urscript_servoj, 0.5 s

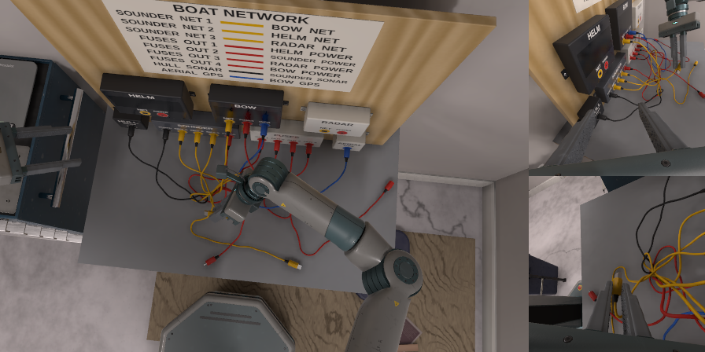R joints 61 24 -70 94 -88 79 -7, 523 27 135, -25 49 -83, 88 -24 -41, 16. L joints 53 69 -53 90 -58 58 -58, 630 379 265, 37 -72 -58, -89 -45 0, 74. Torso joints 828. Base. Camera 394 -110 1271, 21 2 -98, 11 -99 0
servoj([1.0603, 0.4208, -1.2199, 1.6330, -1.5394, 1.3730, -0.1282]) # right
rq_move(224) # right
servoj([0.9206, 1.2038, -0.9191, 1.5718, -1.0190, 1.0135, -1.0196]) # left
rq_move(107) # left
set_torso([0.828])
set_base([0.000, 0.000, 0.0000])

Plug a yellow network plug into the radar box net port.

servoj([0.8972, 0.7351, -0.9862, 1.6984, -1.3421, 1.1285, 0.2431]) # right
rq_move(255) # right
servoj([0.9198, 1.2043, -0.9188, 1.5705, -1.0181, 1.0141, -1.0214]) # left
